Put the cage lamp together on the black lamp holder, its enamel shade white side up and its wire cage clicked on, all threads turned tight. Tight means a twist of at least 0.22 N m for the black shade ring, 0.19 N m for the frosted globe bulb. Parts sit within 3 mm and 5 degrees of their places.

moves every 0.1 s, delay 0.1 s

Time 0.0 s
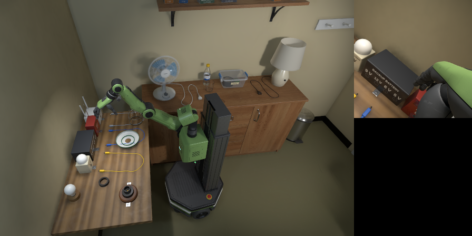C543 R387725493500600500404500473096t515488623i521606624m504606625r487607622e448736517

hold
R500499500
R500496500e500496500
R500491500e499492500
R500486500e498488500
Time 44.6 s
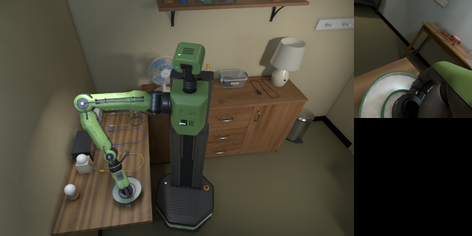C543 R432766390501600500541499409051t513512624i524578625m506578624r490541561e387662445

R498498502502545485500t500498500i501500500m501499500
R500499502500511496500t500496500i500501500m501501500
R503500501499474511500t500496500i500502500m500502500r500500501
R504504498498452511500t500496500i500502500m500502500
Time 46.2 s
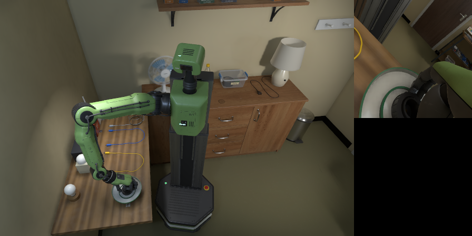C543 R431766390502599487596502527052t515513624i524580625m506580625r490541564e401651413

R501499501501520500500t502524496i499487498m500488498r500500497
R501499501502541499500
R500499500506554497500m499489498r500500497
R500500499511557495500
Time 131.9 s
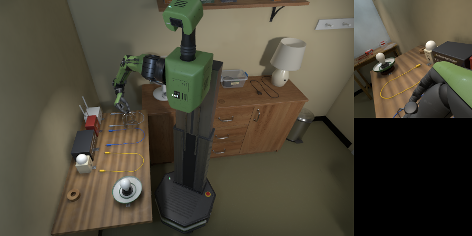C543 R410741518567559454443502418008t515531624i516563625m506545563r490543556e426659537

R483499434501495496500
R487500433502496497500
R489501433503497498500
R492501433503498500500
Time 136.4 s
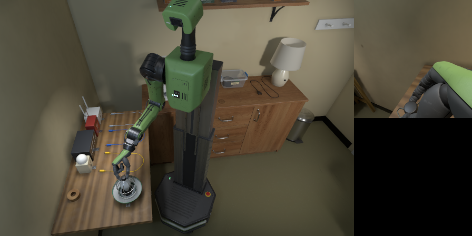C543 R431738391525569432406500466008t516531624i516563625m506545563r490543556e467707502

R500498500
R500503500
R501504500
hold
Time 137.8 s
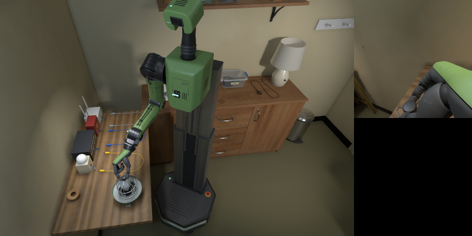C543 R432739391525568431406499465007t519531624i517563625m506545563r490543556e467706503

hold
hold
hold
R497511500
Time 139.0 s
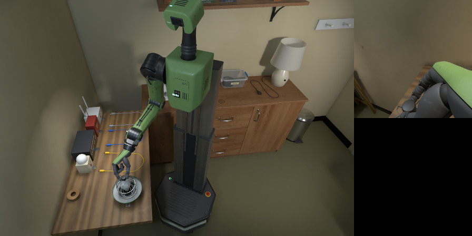C543 R431739391525568431406499466008t521531624i517563625m506545563r490543556e467707503

R499503499t496510497i500490497
R500500499t496507498i500492498
R501497499501500500500t497506499i500494499
R501494499t498505499i500495499m500500501
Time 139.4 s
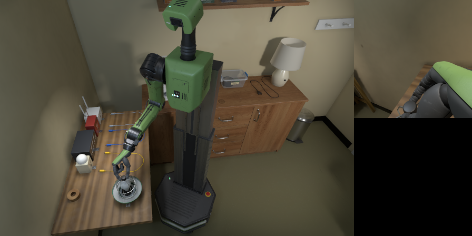C543 R431738391525569432406500466009t518530624i516564625m506545563r490543556e467707502

R501493499t499504499i500496499m500500502r500499501
R500494499t500503499m500499503r500499502
R500498500i501497499m500499503r500499503
Rm500500503r500499503
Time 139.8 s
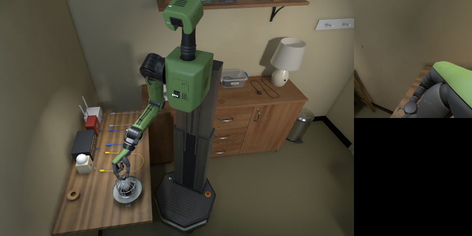C543 R432736391525569432406500466009t516530624i515564625m507544565r490542557e467707502

Rt501503500m500500503
Rt501502500i500497500r500499502
Rm500500502
hold
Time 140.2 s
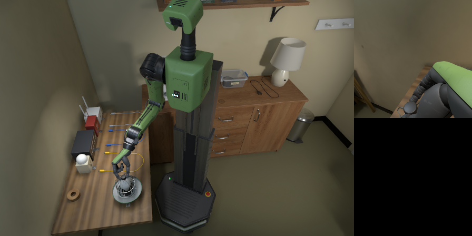C543 R431736391525569432406500466010t517529624i515565626m507544568r490541560e467707502

Rt500503499i500496499r500500501
R500501500m500500501
hold
hold
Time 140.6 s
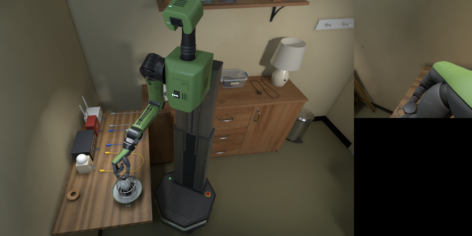C543 R431737391525569432406500466010t517529624i515564626m507544569r490541561e467707502

hold
Rt502509498i501492498r500500501
R500499500t503517495i503484495m500500499r500500499
R500496500t504524492i504478492m500500497r500501498
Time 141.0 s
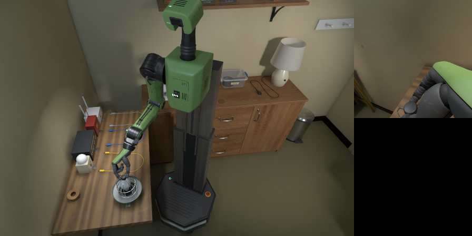C543 R431737391525569432406500466008t517530624i515564625m507544569r490541562e467707502

R500493500i504477491
R501494500t502522492m500500497r500501497
Rm500500497
Rr500501497
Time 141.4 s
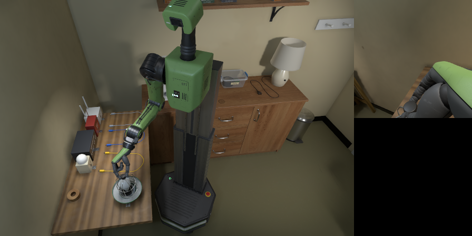C543 R432734391525569432406500466007t519531624i515563625m507544566r490542559e466707502

R500500500
Rm500501498r500501498
R499500500500498503500
R498499499500496505500
R499500500500497504500
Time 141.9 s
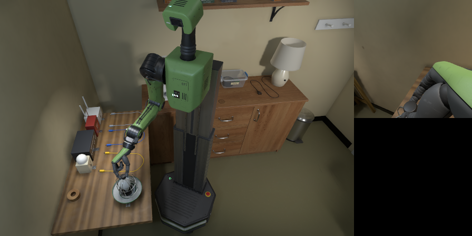C543 R431734391524570432406499465007t519532624i515563625m507545563r490543556e466707502

R499499500500499502500
R500500500
hold
hold
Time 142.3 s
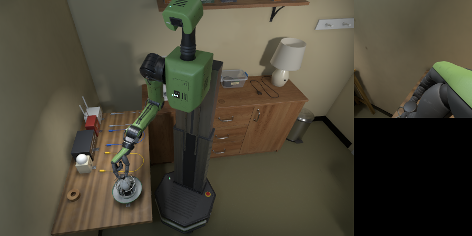C543 R431734391523571433407495462007t519532624i515563625m507545562r490543556e466707503

R501503500500499501500
R502507500
R502509500500499501500
R501509500
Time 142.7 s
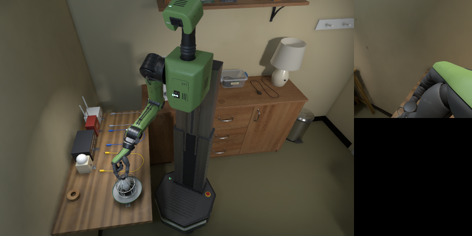C543 R431736391523571433408494462007t519532624i515563625m507545562r490543556e466707503

R500506501
hold
hold
hold
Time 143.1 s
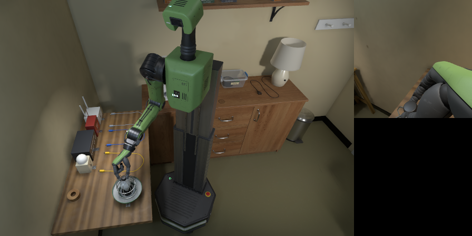C543 R431738391523571433408494461007t519532624i515563625m507545562r490543556e467707503

R500503501
R500507502
R500510503
R500512503t499521493
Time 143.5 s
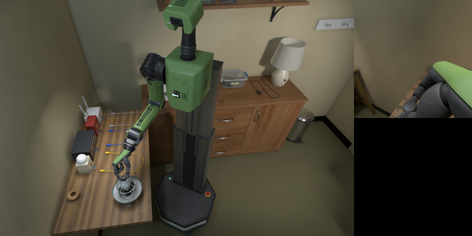C543 R432739391523570433408493461007t521532624i516564625m507545562r490543556e467706503

R499512502
R499513502
Rt496521493
hold
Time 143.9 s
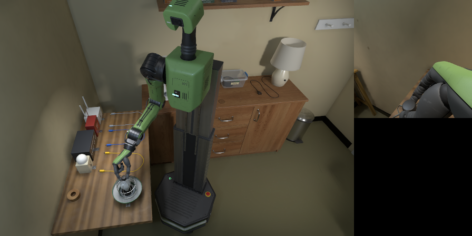C543 R432739392523570432408492461007t522532624i516564625m507545562r490543556e467706504

hold
R498512500
R497512499
R496512499
hold
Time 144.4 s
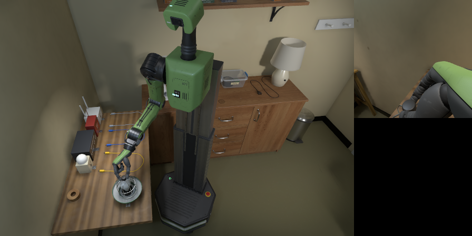C543 R431739391523569432408492461007t522532624i516564625m507545562r490543556e467706504

hold
R496512499
hold
R495512499
hold
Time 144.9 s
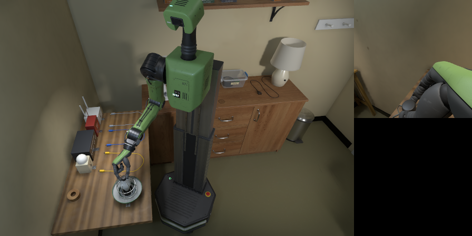C543 R431739391523570432408492461007t523532624i516563625m507545562r490543556e466706503

hold
hold
R497508499t494516495i502483495
R499504499t493512496i501487496
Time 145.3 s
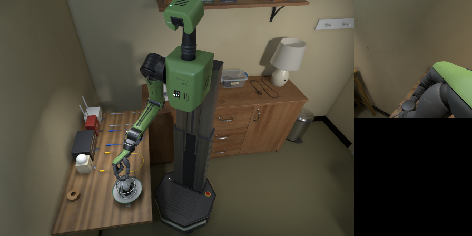C543 R431739391523570432408492461007t523532624i516563625m507545562r490543556e466706503

R501500498t494509497i501490497
R502497499t495508498i501492498
R502495500t496506499i501494499m500500501
R501494500i501495499m500500502r500499501
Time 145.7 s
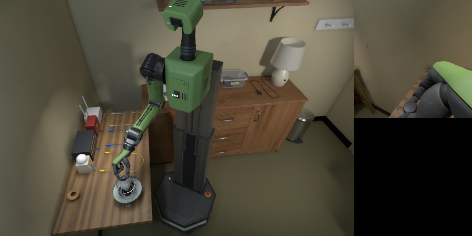C543 R431738391523571434408494461009t519530624i515563625m507545562r490543556e467707503

R501495500t500505499i501495499m500500503r500499502
Rt500504499i500495499m500500503r500499503
Ri500496499m500499503r500499503
Rt499503499m500499503
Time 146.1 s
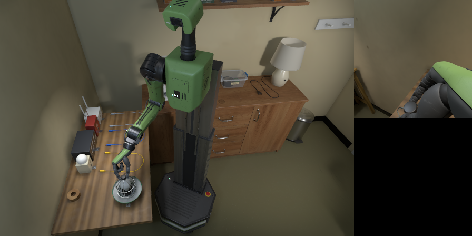C543 R432737391523571434408494461009t518530625i515565626m507544565r490542558e467706503

Rt501505498i501494498r500499502
R500500500t503512496i502487496
R500499500t504520493i503480493m499501499r500500499
R500496499t503523492i504478492m500501498r500501498
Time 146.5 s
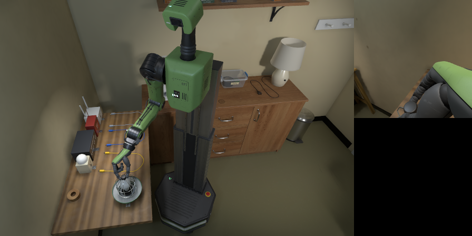C543 R432737391523571434408494461008t519531624i515564625m507543568r490541560e467706503

R500493499m500500497r500501497
R500494500m500500497
Rr500501498
Rm500501498
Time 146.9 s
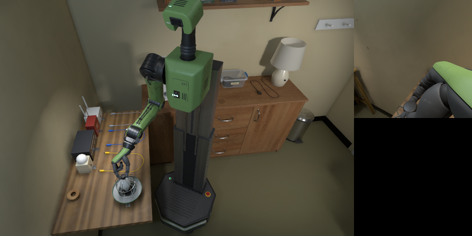C543 R431735391523571433408494461007t520531624i516563625m507544564r490542557e466706503

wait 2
R499500499501500501500
R499500499503499501500
Rt502522492r500500499
R500499500
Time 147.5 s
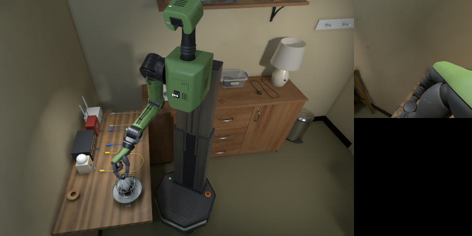C543 R431735391523572435408494461007t520532624i516563625m507545563r490543556e466707502

hold
hold
R500500500500499501500
R500500500500498502500
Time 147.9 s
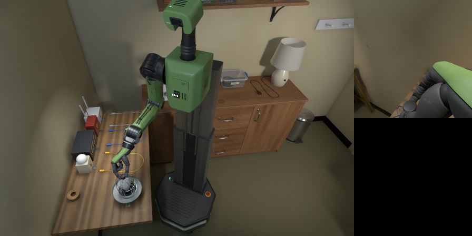C543 R431734391523573435408494461007t522532624i516563625m507545563r490543556e466707502

R500500500500499502500
hold
hold
R500504500500499501500
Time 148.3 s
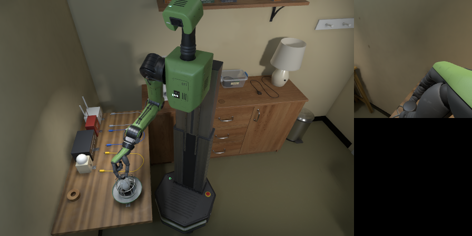C543 R431735391522573436409492459007t522532624i516563625m507545563r490543556e466707502

R500508500499498502500
R501510500t502521492
R501509500500500500500
R500505500
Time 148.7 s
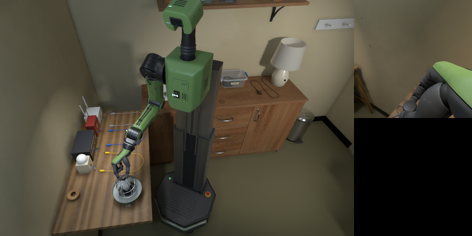C543 R431738391522573436410490458007t523532624i516563625m507545563r490543556e467707503

hold
hold
hold
R501504501
R501507502
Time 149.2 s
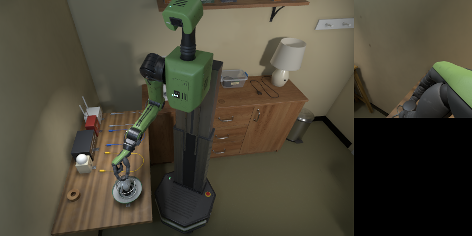C543 R431738391522573436410490458007t523532624i516563625m507545563r490543556e467707503

R501509503
R500511503
R500512503
R500513503t498520493
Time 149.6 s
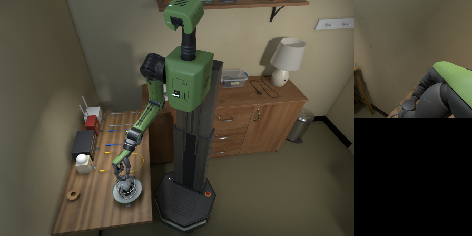C543 R431739391522572434410489458007t525532624i517563625m507545563r490543556e467706503

Rt493521493
hold
hold
R500509501t492515495i501483494
R500505500t492511497i501487496
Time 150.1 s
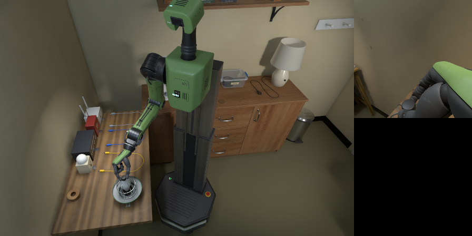C543 R431739392522572434410489458007t525532624i517564625m507545563r490543556e466706504

R500501498t492508498i501490497
R500498498t493506498i501492498
R500496499t494505499i500493499r500500501
R500494500t496505499i500495499m500500501
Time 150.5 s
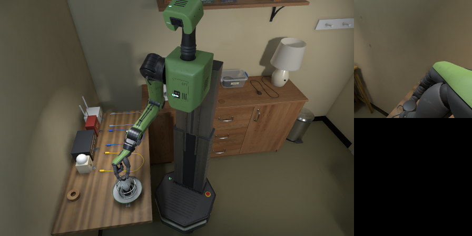C543 R431738391522573436410490458008t520531624i516564625m507545563r490543556e467707503

Rt498504499m500500502r500499502
Ri501495499m500499503r500499503
Rt499504499i500496499m500499504r500499503
Rt499503499
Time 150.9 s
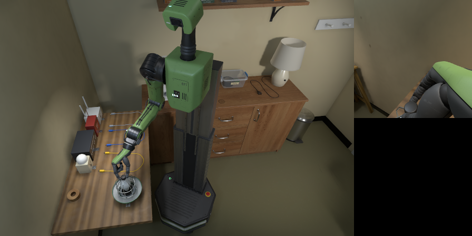C543 R431737391522573436410490458009t518530624i515564626m507544564r490542558e466707503

Rt500505499i500494499m500500503r500499502
Rt503513496i502487496r500500501
R500499499t504521493i503480493m500500499r500500499
R500495499t504523492i504478492m500500497r500501498
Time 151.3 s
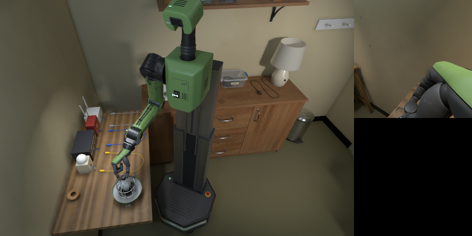C543 R431737391522573436410490458008t518531624i515564626m507544568r490541560e466707503

R500492500r500501497
R500494500m500500497
Rm500501498r500501498
R500499500
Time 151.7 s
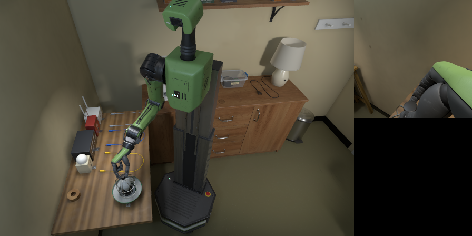C543 R431735391522574436410490458006t521532624i516563625m507544565r490542557e466706503

hold
hold
hold
R500499499502498502500
R500499499503497504500t502522492m500500499r500500499
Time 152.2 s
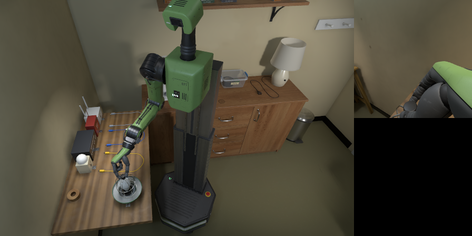C543 R431735391522573436410490458007t521532624i516563625m507545564r490543556e466706503

R500499499503498504500
hold
R501500500500500500500
R501500500
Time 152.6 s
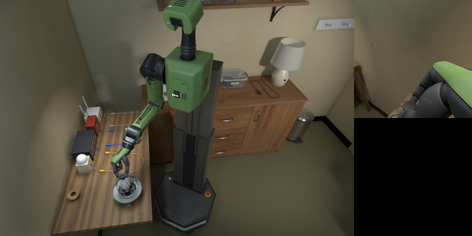C543 R431735391520577439411488455006t523532624i516563625m507545563r490543556e466707502

R500500500500500500500
R500500500500498503500
R500500500500497504500
R501500500500498503500
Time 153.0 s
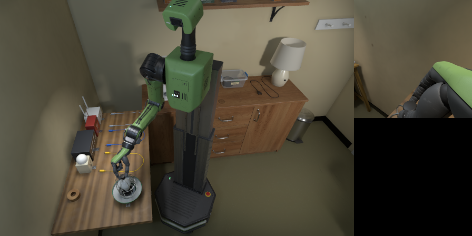C543 R431735391520577439412487455006t524532624i516563625m507545563r490543555e466707502

hold
hold
hold
R500503501499499501500
R500507501499498502500
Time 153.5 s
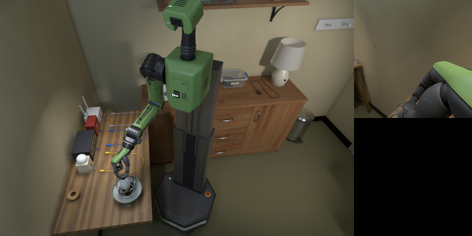C543 R431735391519577439413485453006t524532624i516563625m507545563r490543555e466707502

R500509501
R500509501
hold
R501502500
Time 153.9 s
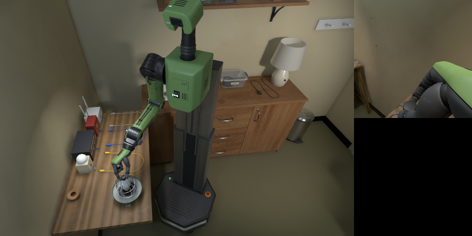C543 R431738391519577439414482452006t524532624i516563625m507545563r490543555e467707503

hold
R500500500
hold
R500503501
R500507502
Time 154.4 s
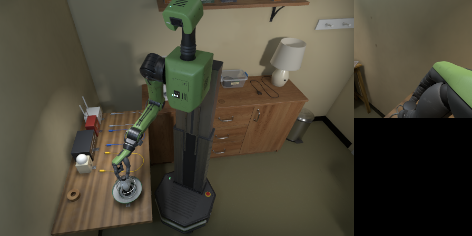C543 R431738391519577439414482452006t524532624i516563625m507545563r490543555e467707503

R500509503
R500511503
R500512502502500499500
R499513502
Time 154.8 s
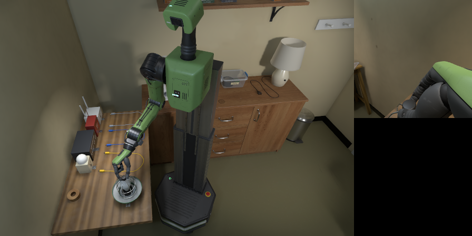C543 R431739392518576438414481452005t526534624i516564626m507545563r490543555e467706504

Rt496519493
Rt491519493i503476491
hold
hold
hold
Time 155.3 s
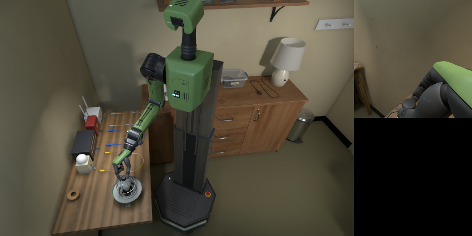C543 R431739392518576437414481452005t526534623i515565626m507545563r490543555e467706504

R498512500
R497512500
R497512500
hold
R497512500
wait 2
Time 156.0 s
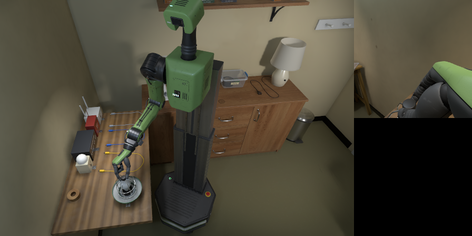C543 R431739392518576437414481452005t526534623i515564626m507545563r490543555e466706504

R498508500t492516495i504479493
R499504499t491511496i503484495
R500500498t491508497i502487496
R501497499t491506498i501490497
R501495499t492505499i500492498
